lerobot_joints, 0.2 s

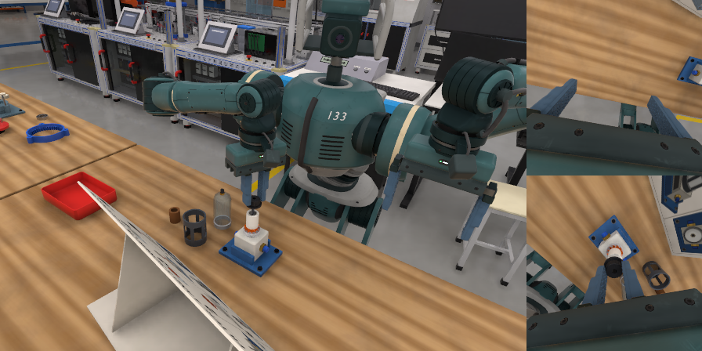R joints 102 14 -78 99 -76 102 -158, 379 9 162, 1 1 -100, 91 -41 0, 24. L joints -7 126 30 110 131 -94 34, 347 318 244, 0 0 -100, 0 -100 0, 110. Torso joints 255. Base. Camera 852 328 560, -72 -46 -52, -56 82 6
{"right_j1.pos": 102.2, "right_j2.pos": 13.7, "right_j3.pos": -77.9, "right_j4.pos": 98.8, "right_j5.pos": -76.0, "right_j6.pos": 102.1, "right_j7.pos": -157.6, "right_grip.pos": 22, "left_j1.pos": -7.3, "left_j2.pos": 126.1, "left_j3.pos": 30.2, "left_j4.pos": 110.4, "left_j5.pos": 130.7, "left_j6.pos": -94.1, "left_j7.pos": 34.2, "left_grip.pos": 100, "t1.pos": 255.4, "forward.pos": 0.0, "left.pos": 0.0, "turn_left.pos": 0.0}

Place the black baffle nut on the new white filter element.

{"right_j1.pos": 101.1, "right_j2.pos": 13.7, "right_j3.pos": -78.6, "right_j4.pos": 99.5, "right_j5.pos": -77.1, "right_j6.pos": 101.2, "right_j7.pos": -157.3, "right_grip.pos": 0, "left_j1.pos": -7.3, "left_j2.pos": 126.1, "left_j3.pos": 30.2, "left_j4.pos": 110.4, "left_j5.pos": 130.7, "left_j6.pos": -94.1, "left_j7.pos": 34.2, "left_grip.pos": 100, "t1.pos": 255.4, "forward.pos": 0.0, "left.pos": 0.1, "turn_left.pos": 0.0}
